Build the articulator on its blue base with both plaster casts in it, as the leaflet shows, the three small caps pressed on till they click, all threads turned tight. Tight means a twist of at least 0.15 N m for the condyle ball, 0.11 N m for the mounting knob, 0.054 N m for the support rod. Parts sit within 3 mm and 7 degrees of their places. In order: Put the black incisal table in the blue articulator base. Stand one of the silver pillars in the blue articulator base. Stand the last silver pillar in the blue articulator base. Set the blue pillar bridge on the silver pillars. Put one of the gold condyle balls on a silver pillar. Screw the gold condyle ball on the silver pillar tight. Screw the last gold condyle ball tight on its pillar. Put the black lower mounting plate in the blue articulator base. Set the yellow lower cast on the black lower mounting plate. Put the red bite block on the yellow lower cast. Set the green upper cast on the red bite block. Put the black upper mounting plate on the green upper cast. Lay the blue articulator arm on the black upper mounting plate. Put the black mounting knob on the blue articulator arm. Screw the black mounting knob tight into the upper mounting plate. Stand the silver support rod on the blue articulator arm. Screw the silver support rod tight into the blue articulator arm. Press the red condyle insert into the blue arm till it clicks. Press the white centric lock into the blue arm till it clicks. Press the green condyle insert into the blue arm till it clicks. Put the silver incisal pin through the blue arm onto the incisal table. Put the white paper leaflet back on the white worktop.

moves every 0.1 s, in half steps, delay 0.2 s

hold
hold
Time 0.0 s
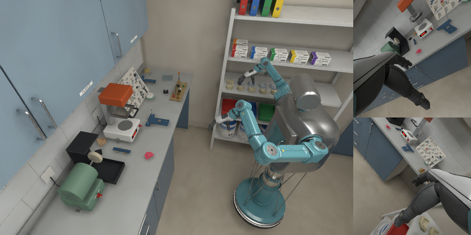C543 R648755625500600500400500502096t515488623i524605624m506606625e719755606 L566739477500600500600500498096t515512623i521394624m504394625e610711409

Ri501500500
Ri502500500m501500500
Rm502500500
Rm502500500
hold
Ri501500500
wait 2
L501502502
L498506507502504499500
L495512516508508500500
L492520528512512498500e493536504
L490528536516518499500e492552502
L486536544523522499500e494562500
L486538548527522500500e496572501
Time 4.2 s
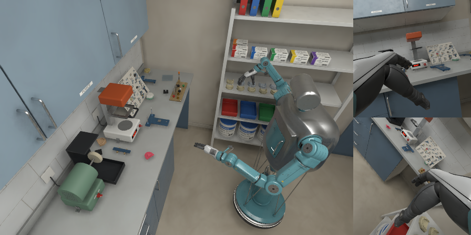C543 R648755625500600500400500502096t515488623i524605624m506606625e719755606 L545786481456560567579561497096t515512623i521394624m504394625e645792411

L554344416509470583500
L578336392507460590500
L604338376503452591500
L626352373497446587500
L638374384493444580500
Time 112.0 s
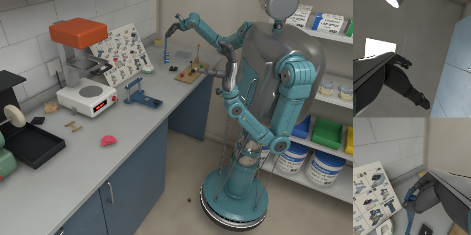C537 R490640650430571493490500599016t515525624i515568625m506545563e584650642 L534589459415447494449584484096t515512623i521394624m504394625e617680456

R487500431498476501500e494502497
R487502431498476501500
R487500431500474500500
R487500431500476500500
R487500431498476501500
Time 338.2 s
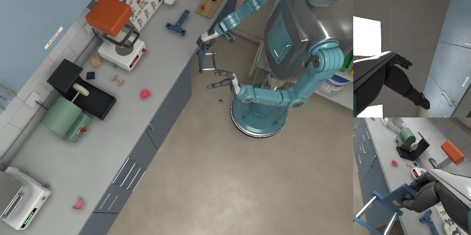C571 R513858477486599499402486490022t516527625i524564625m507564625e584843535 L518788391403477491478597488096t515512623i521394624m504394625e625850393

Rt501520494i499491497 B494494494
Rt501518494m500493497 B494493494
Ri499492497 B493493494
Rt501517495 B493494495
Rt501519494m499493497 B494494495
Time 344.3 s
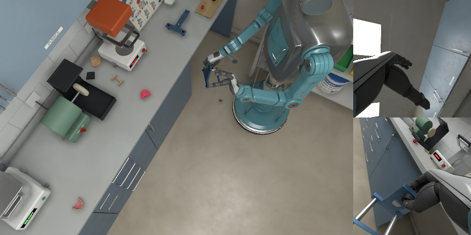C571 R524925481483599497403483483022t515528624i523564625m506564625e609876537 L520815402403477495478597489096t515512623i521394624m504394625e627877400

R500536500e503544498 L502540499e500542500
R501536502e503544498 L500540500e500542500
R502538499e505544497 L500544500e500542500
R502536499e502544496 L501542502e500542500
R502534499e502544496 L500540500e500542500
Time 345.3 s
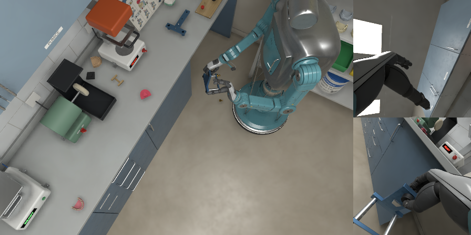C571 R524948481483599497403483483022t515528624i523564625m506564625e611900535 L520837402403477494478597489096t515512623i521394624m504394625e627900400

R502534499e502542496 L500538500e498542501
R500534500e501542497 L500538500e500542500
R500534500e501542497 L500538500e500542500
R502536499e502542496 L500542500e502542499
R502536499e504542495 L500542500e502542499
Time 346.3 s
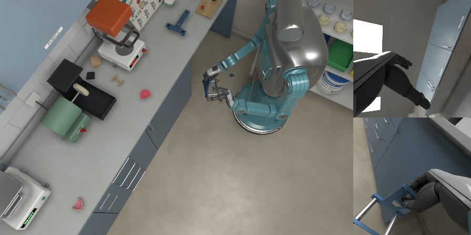C571 R524970481483599497403483483022t515528624i523564625m506564625e612923533 L520860402403478494478597489096t515512623i521394624m504394625e627922400

R501534502e504542495 L500540500e497542499
R502536499e504542495 L500540500e498542501
R502538499e504542495 L502540499e500542500
R502536499e504542495 L502540499e500542500
R500534500e504542495 L502540499e499542498
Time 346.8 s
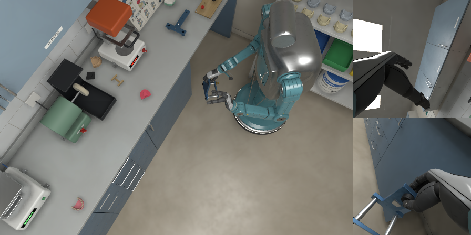C571 R524981481483599497403483483022t515528624i523564625m506564625e613934532 L520871402403478494479597489096t515512623i521394624m504394625e627934400

R500536500e504542492 L500542500e500542500
R500538500e504540492 L501542502e500542500
R500534500e504540492 L503538501e500540500
R500528500e504538492 L503534501e497540499
R502522499e504538492 L502526499e494540499
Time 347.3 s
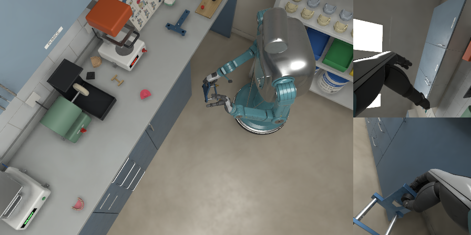C571 R524993481483599497403483483022t515528624i523564625m506564625e614945530 L520882402403478494479597489096t515512623i521394624m504394625e627945400

R502514499t500521493e506528491 L502520499499500503500e494530499
R500508500e506516491 L503514501e499518498
R500502500e504506492 Le500506500
Ri499490497m500491496e504500495
R500496500
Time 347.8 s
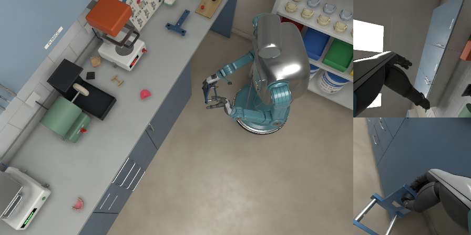C571 R524998481483599497403483483021t514528624i523564625m506564625e616952528 L520888402403477495478597489096t515512623i521394624m504394625e626952400

Rt502521493
Rt502521494
hold
hold
Rt502520493
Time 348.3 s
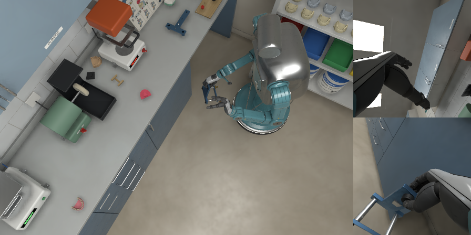C571 R524998481483599497403483483022t515527624i523564625m506564625e616951528 L520888402403477495478597489096t515512623i521394624m504394625e626952400

Rt502520494
Rt502519494i499491497
hold
R502502499m500492496e493508512 L500508500e500506500
R502516499e481520529 L499520498e500518500
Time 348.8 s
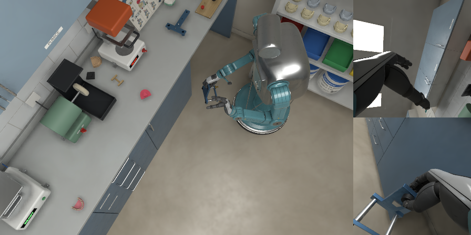C571 R524998481483599497403483483022t515527624i524564625m506564625e616951528 L520888402403477495478597489096t515512623i521394624m504394625e626952400

R501530502m499492497e473534539 L497534499501500497500e500530500
R501542502t502520494e472540540 L497544499e503538501
R502550499499500498500m499491497e471542536 L498554501e506538501
R502546499e474540529 L500554500e506538501
R500538500e483540521 L500546500e502538499
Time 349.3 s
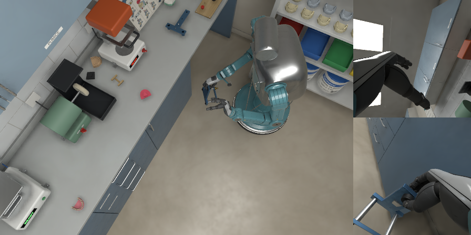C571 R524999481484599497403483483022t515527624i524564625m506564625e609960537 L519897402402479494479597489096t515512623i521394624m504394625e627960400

R500536500e491540511 L500540500e499538498
R500536500t502519494e496538505 L500538500e500538500
R501534502m500492496e499538503 L502540499e501536502
R503536501i499491498e498538501 L502542499e503536501
R500536500e498538501 L500540500e502536499
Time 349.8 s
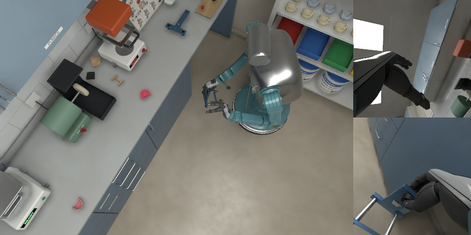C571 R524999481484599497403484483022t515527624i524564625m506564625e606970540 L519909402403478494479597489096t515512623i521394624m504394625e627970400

R500534500m499492497e500538500 L500538500e502536499
R500532500t501518495i499492497e500538500 L503538501e503536501
R500534500t501517495m499493497e500538500 L503538501e503536501
R499528498501500502500t501516495e500538500 L503532501e500536500
R499516498t501517495e498532501 L503520501499500503500e497530499
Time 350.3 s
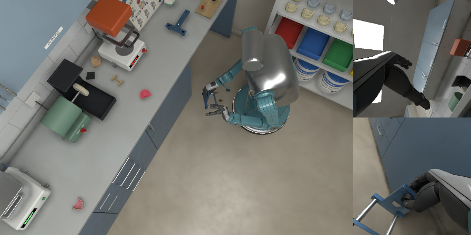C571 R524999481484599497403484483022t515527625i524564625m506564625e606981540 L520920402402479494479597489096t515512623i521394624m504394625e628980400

Rt501518495e501516502 L503508501e497516499
R500496500t502520494i499491498m500492497
hold
hold
R500496500t502519495i498492497
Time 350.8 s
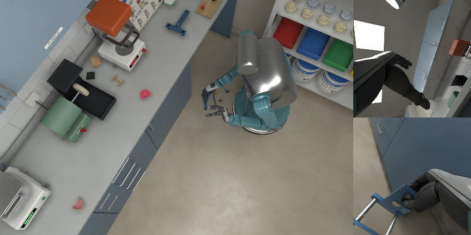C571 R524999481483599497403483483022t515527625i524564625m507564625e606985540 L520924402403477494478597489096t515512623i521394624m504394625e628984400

Rt502518495
Rt502517495i499493497m499493497
Rt501516496i499493498
Rt501517495
Rt501518495i499492498
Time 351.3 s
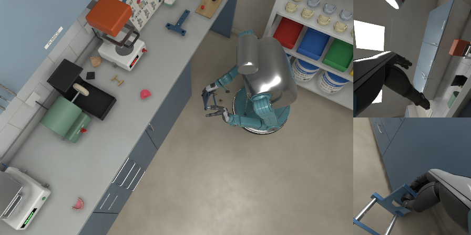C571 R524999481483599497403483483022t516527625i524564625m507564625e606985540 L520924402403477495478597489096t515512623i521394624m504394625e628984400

hold
hold
hold
Rt502517495
hold
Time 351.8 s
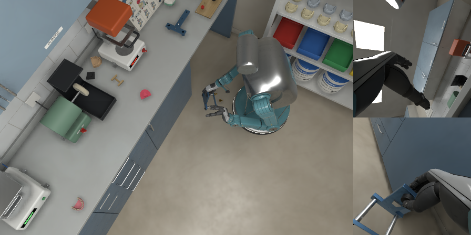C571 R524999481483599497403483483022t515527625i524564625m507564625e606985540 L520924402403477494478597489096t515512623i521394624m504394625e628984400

Ri499493498
hold
Rt501516495
hold
R502496499t501517495
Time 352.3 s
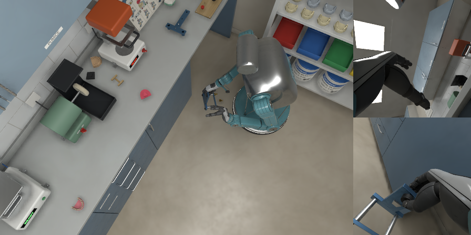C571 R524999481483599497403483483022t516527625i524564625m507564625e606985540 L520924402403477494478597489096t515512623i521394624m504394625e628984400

R505500497498500501500t501518495i499492498e493500512
R513508494496500501500t501519495m499492497e482500527
R518518495i499491497e470498541
R526528502496502498500t501518495i499492497m499493497e459494551
R531536518496504498500t501516495e451490564
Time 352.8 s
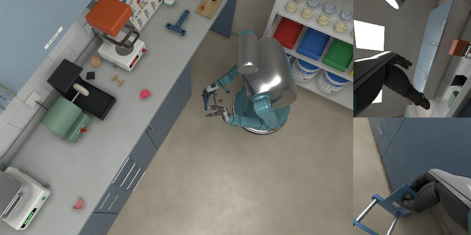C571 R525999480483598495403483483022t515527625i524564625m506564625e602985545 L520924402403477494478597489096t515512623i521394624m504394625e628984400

R537546538498506497500i499493498m500494497e445484572
R536552562501510497500t502517495m500493497e443476576
R533550583503512501500t502519495i499492498e443466576
R528546601502512503500e448460573
R522538613502514503500i499491497e453456567
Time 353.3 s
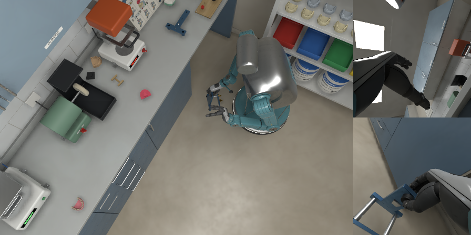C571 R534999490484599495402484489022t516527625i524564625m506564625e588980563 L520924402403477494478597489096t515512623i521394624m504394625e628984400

R516528612502514503500t501517495e461456557
R510516602502512503500t501516495i499492497e469460547 L502500499
R507508579502510503500e479468533
R504502553t501517495i499493498e487480520
R503498522501504502500t502519495i499492498e495490511
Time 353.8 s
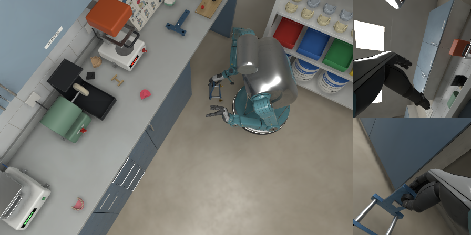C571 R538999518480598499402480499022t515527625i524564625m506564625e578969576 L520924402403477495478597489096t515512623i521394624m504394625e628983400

R502496506t502520494m500493497
hold
Rt502518495
Rm499493497
Rt501518495
